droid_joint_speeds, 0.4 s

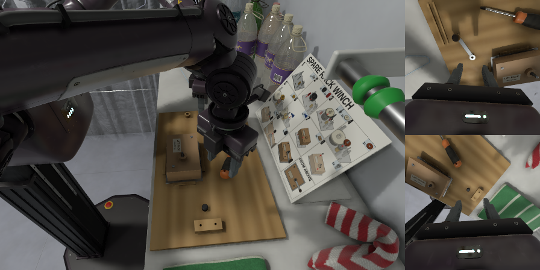R joints 141 31 -131 104 -69 38 -64, 480 -172 234, 0 1 -100, 64 -77 -1, 52. L joints 125 32 -127 108 -66 22 -36, 467 157 131, 0 1 -100, -30 -96 -1, 46. Torso joints 722. Base. Camera 411 -460 626, 6 69 -72, 100 -9 0

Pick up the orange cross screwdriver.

[0.00, 0.00, 0.00, 0.00, 0.00, 0.00, 0.00, 0.53, -0.14, -0.67, -0.10, -0.50, 0.32, 0.20, -1.51, 0.58, 0.000, 0.000, 0.000, 0.000]
